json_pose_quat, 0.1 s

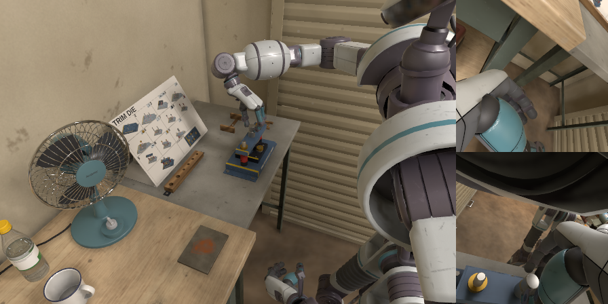R 457 -389 1028, -4 2 -100, -90 43 4, 28, tips 21 34 153, 34 82 155, 9 82 154. L 220 25 778, -20 -90 -39, -87 -2 49, 40, tips 21 -27 153, 30 -88 155, 6 -88 154. Base. Camera 211 596 1695, 26 -74 -62, -95 -31 -4
{"right": {"position": [0.457, -0.389, 1.028], "rotation": [0.012, 0.532, -0.847, -0.017], "gripper": 0.028, "thumb": [0.021, 0.034, 0.153], "index": [0.034, 0.082, 0.155], "middle": [0.009, 0.082, 0.154]}, "left": {"position": [0.220, 0.025, 0.778], "rotation": [0.508, 0.681, -0.483, 0.213], "gripper": 0.040, "thumb": [0.021, -0.027, 0.153], "index": [0.030, -0.088, 0.155], "middle": [0.006, -0.088, 0.154]}, "base": [0.000, 0.000, 0.000]}

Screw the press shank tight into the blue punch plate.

{"right": {"position": [0.457, -0.389, 1.027], "rotation": [0.012, 0.524, -0.851, -0.017], "gripper": 0.017, "thumb": [0.021, 0.040, 0.153], "index": [0.034, 0.076, 0.155], "middle": [0.009, 0.077, 0.154]}, "left": {"position": [0.221, 0.025, 0.778]}}
